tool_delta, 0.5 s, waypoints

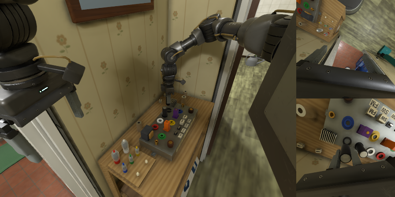R 95 537 735, 0 100 0, 7 0 -100, 29. L -201 218 205, 0 100 0, -28 0 -96, 110. Base. Camera 671, -3 58 82, 100 6 0

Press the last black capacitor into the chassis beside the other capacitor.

R505507531500500485472 L500500500 B500500500
